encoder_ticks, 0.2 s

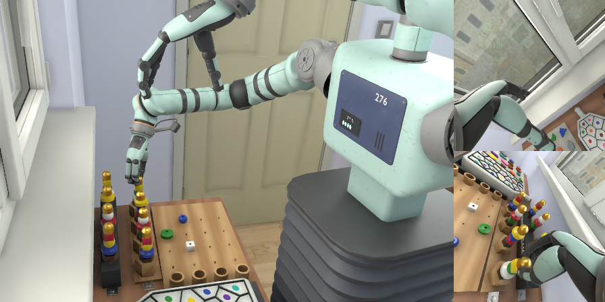R joints 17 57 -11 90 104 -77 -21, 459 -371 124, -1 -1 -100, 64 77 -1, 15, tips 12 26 104, 20 54 105, 5 53 105. L joints 124 57 -83 100 122 -98 100, 482 82 530, 0 0 -100, -100 0 0, 81, tips 13 10 103, 18 -89 104, 3 -90 105. Torso joints 312. Base. Camera 637 590 705, -36 -82 -45, -93 37 8
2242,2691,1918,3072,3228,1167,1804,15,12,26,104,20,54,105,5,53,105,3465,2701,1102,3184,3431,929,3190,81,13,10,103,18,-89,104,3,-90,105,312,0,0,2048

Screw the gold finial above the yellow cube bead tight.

2173,2687,1935,3194,2963,1268,2171,0,14,38,100,19,47,103,5,46,103,3464,2700,1102,3183,3431,929,3190,81,13,10,103,18,-89,104,3,-90,105,312,0,0,2048
